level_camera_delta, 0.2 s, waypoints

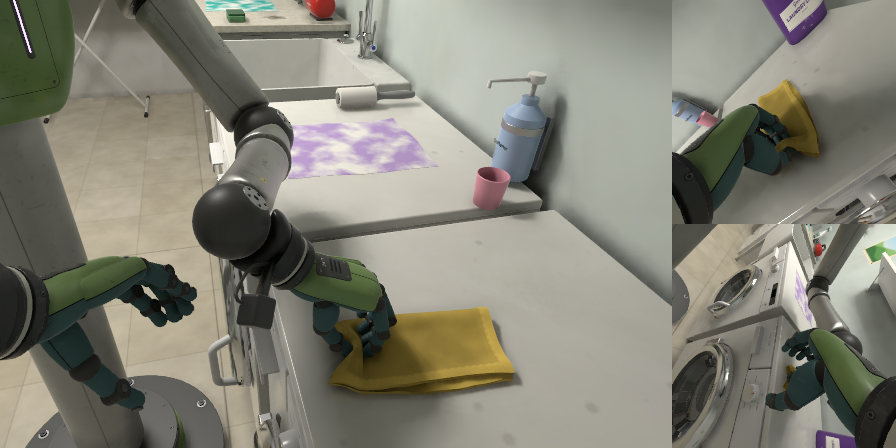R -156 346 280, 46 89 8, 0 -9 100, 73, tips 15 3 124, 21 91 125, 4 90 125, -13 91 122, -27 93 108. L 44 435 369, 14 99 1, -98 14 -13, 8, tips 16 -38 121, 21 -61 124, 4 -62 123, -13 -61 121, -28 -63 110. Camera 1300, 3 57 82, 100 -5 0

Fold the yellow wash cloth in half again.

R500500500500500500501t500500500i500500500m500500500r500500500l500500500 L503503502500500501492t500494499i500504499m500501501r500501500l500501500
